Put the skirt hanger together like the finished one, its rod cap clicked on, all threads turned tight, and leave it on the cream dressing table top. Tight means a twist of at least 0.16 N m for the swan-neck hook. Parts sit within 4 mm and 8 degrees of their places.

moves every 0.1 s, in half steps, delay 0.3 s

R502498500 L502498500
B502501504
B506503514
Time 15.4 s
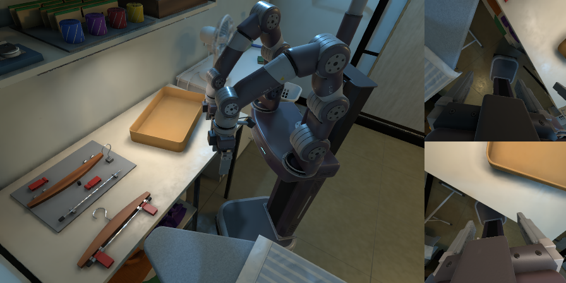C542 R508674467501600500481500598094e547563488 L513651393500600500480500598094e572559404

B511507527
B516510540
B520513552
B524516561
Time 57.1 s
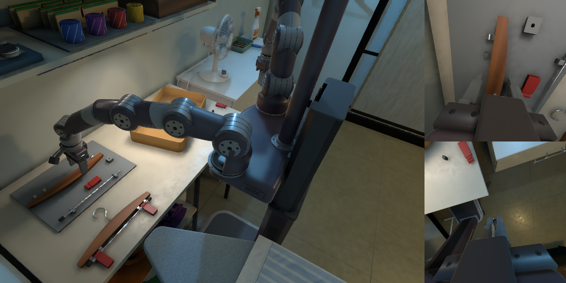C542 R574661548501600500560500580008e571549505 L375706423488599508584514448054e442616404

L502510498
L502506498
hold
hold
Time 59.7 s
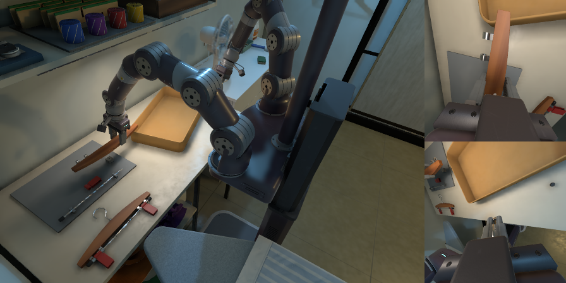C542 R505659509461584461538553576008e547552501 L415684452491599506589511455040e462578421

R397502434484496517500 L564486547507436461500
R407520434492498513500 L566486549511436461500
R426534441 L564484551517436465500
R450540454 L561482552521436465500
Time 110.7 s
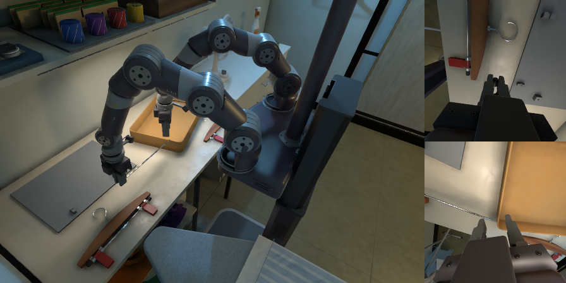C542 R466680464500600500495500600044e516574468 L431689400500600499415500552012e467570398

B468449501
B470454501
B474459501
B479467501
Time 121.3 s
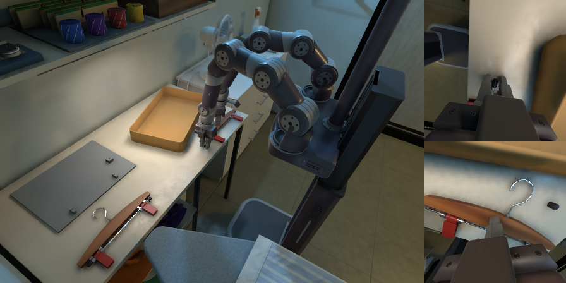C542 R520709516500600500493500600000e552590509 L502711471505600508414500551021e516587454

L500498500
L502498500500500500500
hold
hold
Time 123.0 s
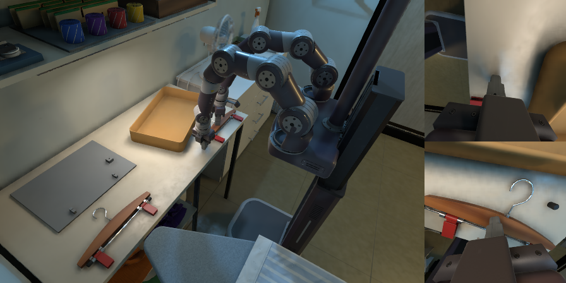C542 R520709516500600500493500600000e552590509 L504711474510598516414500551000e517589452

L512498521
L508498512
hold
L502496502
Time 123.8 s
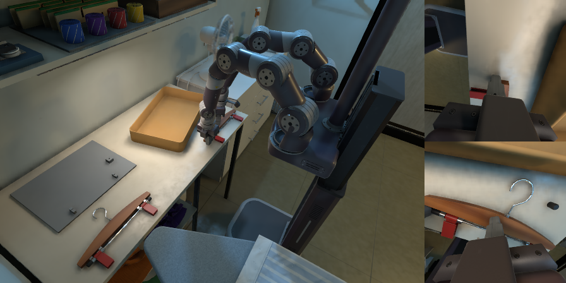C542 R520709516500600500493500600000e552590509 L508710480510598516414500551000e520588456

R502482498 L504478499
hold
hold
hold
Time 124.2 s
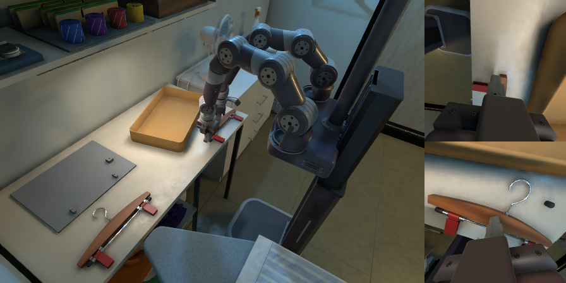C542 R520706516500600500493500600000e553587508 L508704480510598516414500551000e521582455

hold
hold
L503500496
hold
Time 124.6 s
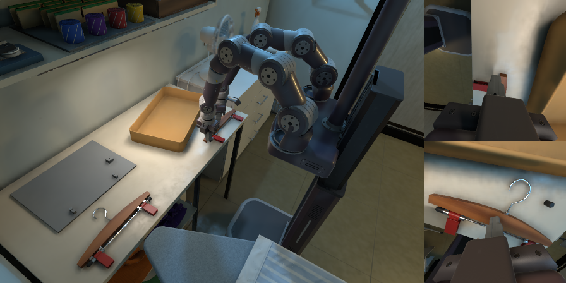C542 R520706516500600500493500600000e553587508 L508704480510598516414500551000e521582455

hold
hold
R499486504500500500528
R499476514500504500500
R498480534500524500500
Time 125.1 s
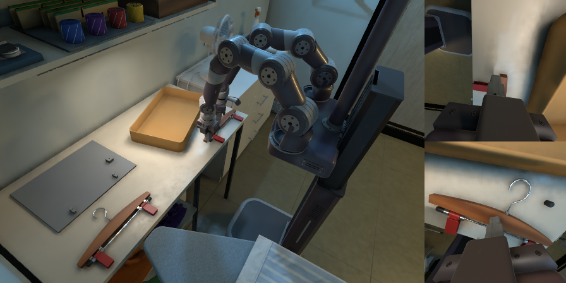C542 R520706516500600500493500600000e553587508 L508704479510598516414500551000e521582455

R494492554500546500500
R493500568500558500500
R492502574500564500500
R492504574500564500500
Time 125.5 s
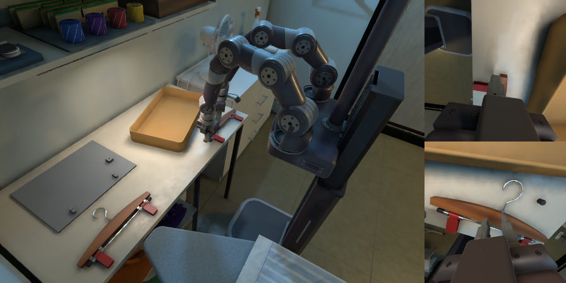C542 R519702523500600500511500599028e554586513 L508704479510598516414500551000e521582455

R493504572502562500500
R492502564502556500500
R495500550502544500500
R497500528502526500500
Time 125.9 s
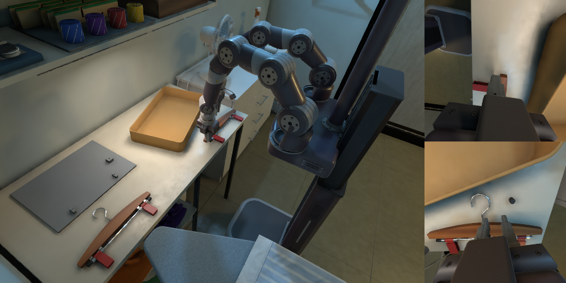C542 R517703537500600499551501586028e555590522 L508704479510598516414500551000e521582454

R500500508
hold
hold
R501512496
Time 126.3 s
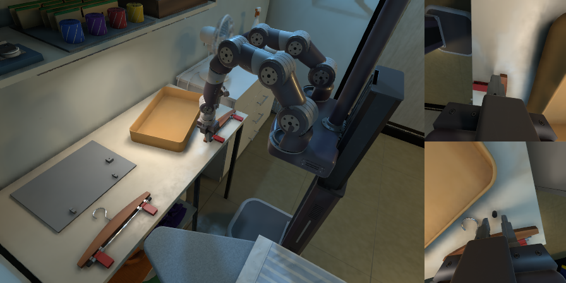C542 R516704546501600500572500569028e555593526 L508704480510598516414500551000e521582454

R501528496500500502500
R501530496
R503522496
R502514498
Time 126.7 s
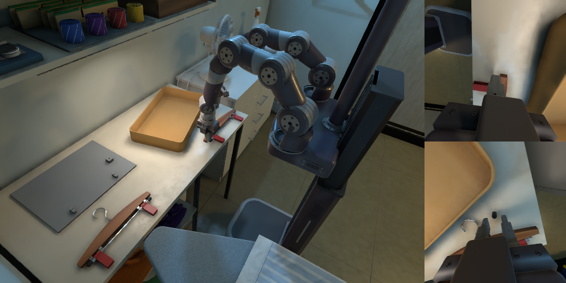C542 R515707546500600500572500569028e555595526 L508704479510598516414500551000e521582454

R502510498
hold
R502500498
hold
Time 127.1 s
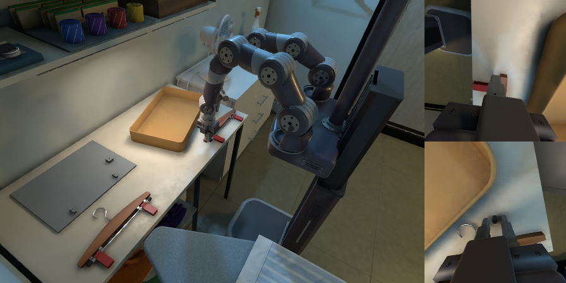C542 R516711545500600500572500569028e554598526 L508704479510598516414500551000e521582454

hold
R502498498500500500472 L502498498500500500540
L502498498500500500540
L502498498500500500540
R500498500 L502498498500500500532
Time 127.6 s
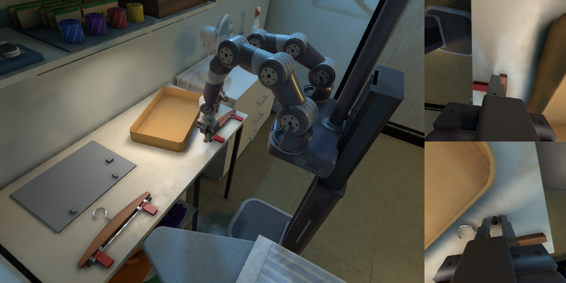C542 R516711545500600500572500569023e554599526 L508704479510598516414500551009e521582454

hold
hold
hold
R502488498
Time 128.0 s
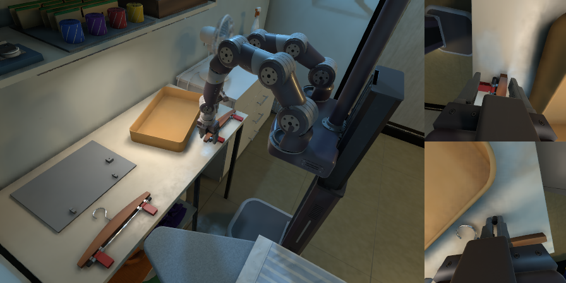C542 R515711545500600500572500569012e554599526 L508704479510598516414500551071e521582455

R502478498
R502464498
R500452502501500504500
R487440524514500525500
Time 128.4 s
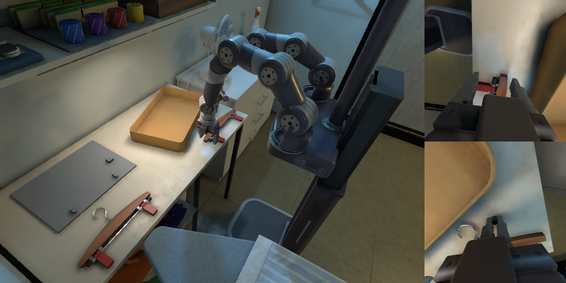C542 R516709545499600500572500569012e555597526 L508704479510598516414500551071e521582455

R477432548526500548500 L504500503500500502500
R474426562534500559500 L512498525497500504500
R477424567539500562500 L521498551493500505500
R485426566543500561500 L529498573491500506500
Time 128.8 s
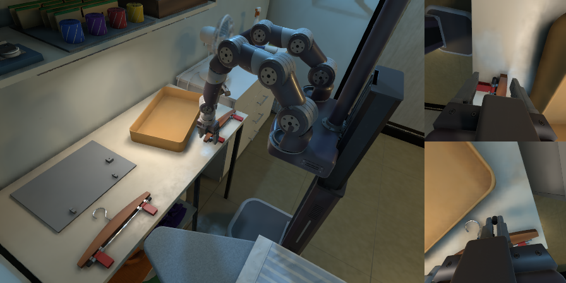C542 R512695552475596513571509570012e560585526 L508705480509598515414500551071e521582455

R494428562541500563500 L534500590488500508500
R499434536522496565500 L537500597486500510500
R500444498498486567500 L535498592488500510500
R503458464474474560500 L530496579491500506500
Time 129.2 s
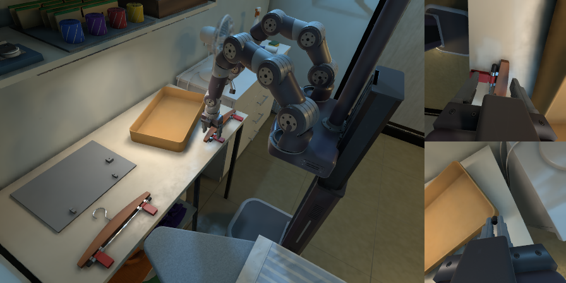C542 R509681565441572536566517573012e569578527 L514705495505599509414500552071e528583468

R507470440458466551500 L523496561493498505500
R514480427446462539500 L512498533
R520488426444462526500 L505500507500500502500
R516494450465472514500
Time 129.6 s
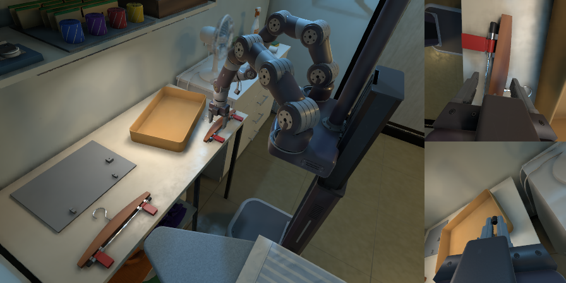C542 R510671558409541512535557574012e576581536 L521704514500600500414500551071e538588478

R506498481487488506500
hold
L500498498
hold
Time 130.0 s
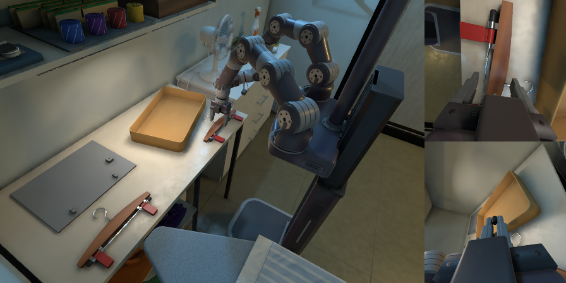C542 R512670551406532490519575564012e579585542 L521705514499600499414500552071e539589479

hold
R501498496
R499498496 L499498496
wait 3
L502514498
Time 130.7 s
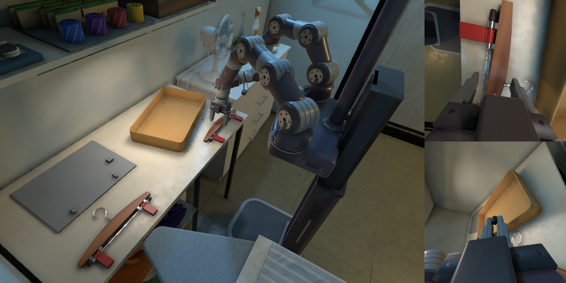C542 R512670551406532490519575564012e579585542 L521705514499600500414500552071e539589479

L504528499500498498500
L502530498
L500522498
L500514498
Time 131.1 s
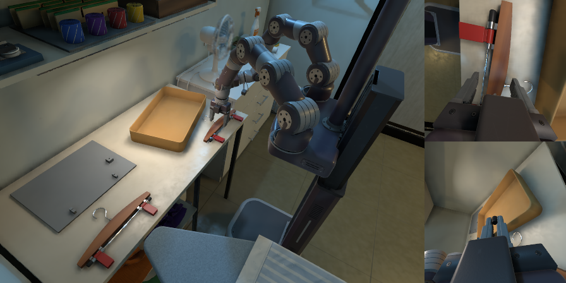C542 R512670551406532490519575564012e579585542 L521707514500600499414500551071e538592480

L502510498
L500506498
L500500498
hold
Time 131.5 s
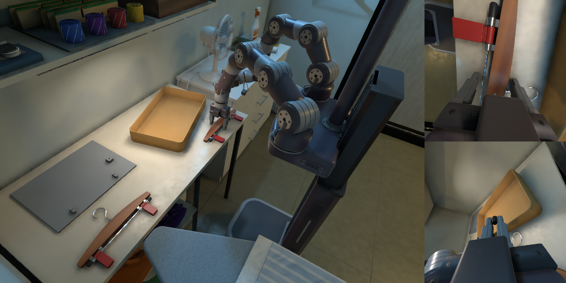C542 R512670551406532490519575564012e579585542 L521712514500600499414500551071e538595480

hold
L501498496502500500480
hold
hold
hold
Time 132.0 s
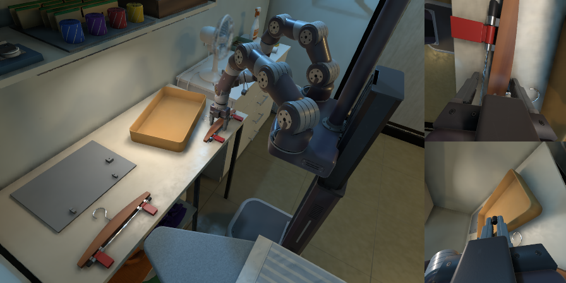C542 R512670551406532490519575564012e579585542 L521712514500600500414500551071e538595480

L500496498
L503482496
L505464497500500500506
L507442495
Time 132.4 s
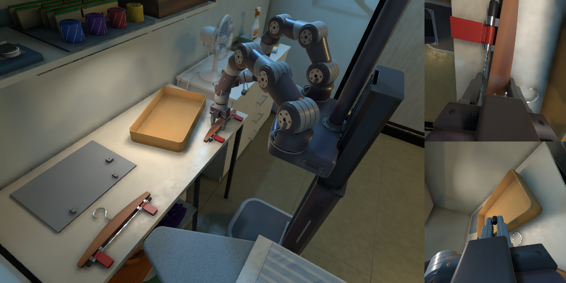C542 R512670551406532490519575564012e579585542 L521712514500600500414500551055e538595480

L507426493
L502406490
L493394484500502500500
L462404475503506496500
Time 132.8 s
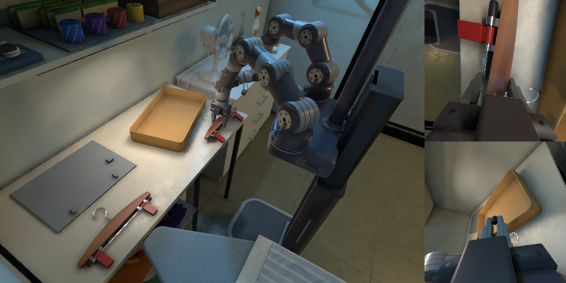C542 R512670551406532490519575564012e579585542 L522701513500600500414500551055e540585478

L431422467507512493500
L411436463512518490500
L405448462514522488500
L409462463514522488500
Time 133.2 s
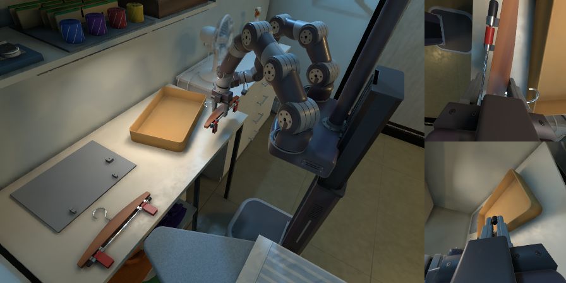C542 R512670551406532490519575564012e579585542 L514681509502600503417500555055e537571468

R505498493496496499500 L419472464514520490500
R521496465475482501500 L436482472512514492500
R538492438451466501500 L455488479507510493500
R552492428442456493500 L476492487
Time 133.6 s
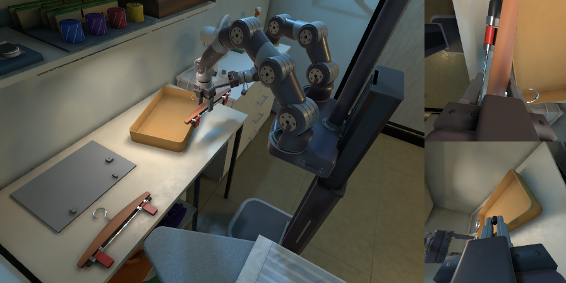C542 R512670550406532490519575564012e579585543 L497673502512599512426501567055e525569457

R562496428442454485500
R568496433447454478500
R564496443456458475500
R541498467475474483500
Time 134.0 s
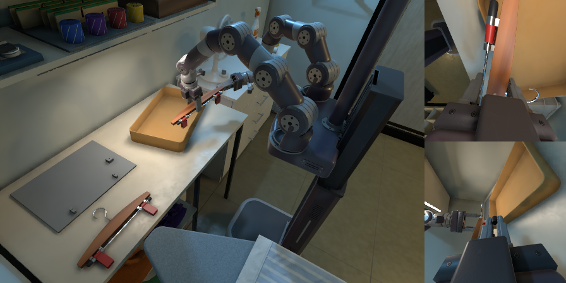C542 R520669538413526457509592538012e582588549 L488672498516597516430500571055e521571455

L500498498
hold
R500498498500500500500
hold
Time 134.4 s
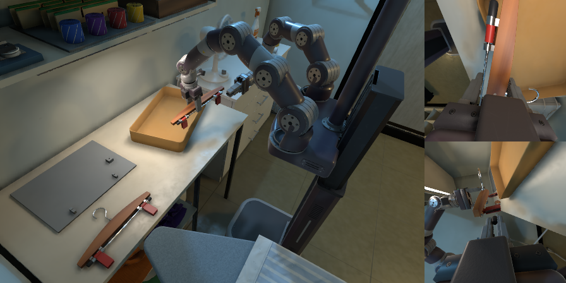C542 R531669529430522432516597516012e583590552 L488672498516597515430500571055e521572455

hold
hold
hold
hold
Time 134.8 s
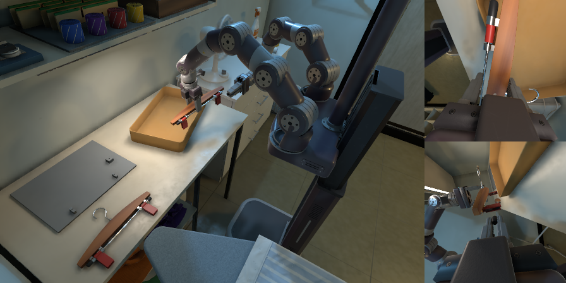C542 R531669529430522432516597515012e583591552 L488672499516597515430500571055e521572455

hold
hold
hold
hold
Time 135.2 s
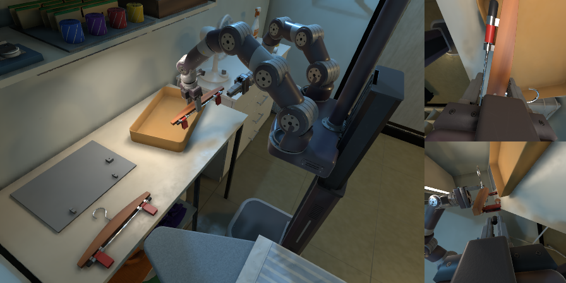C542 R531669529430522432516597516012e583590552 L488672499516597515430500571055e521572455

hold
hold
hold
hold
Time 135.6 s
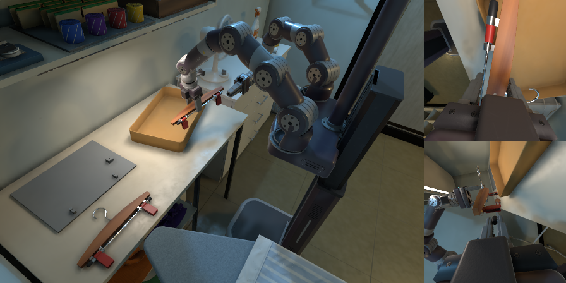C542 R531669529430522432516597516012e583590552 L488672499516597515430500571055e521572455

hold
hold
hold
hold
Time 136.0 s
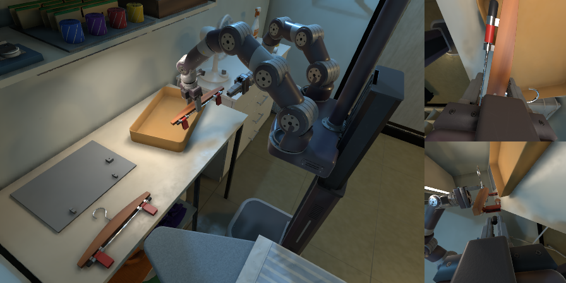C542 R531669529430522432516597516012e583590552 L488672499516597515430500571055e521572455

hold
hold
hold
hold
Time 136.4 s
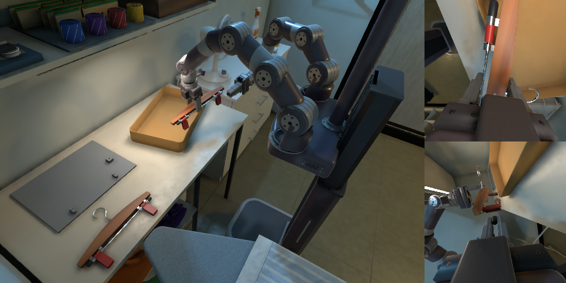C542 R531669529430522432516597516012e583590552 L488672499516597515430500571055e521572455

hold
hold
hold
hold
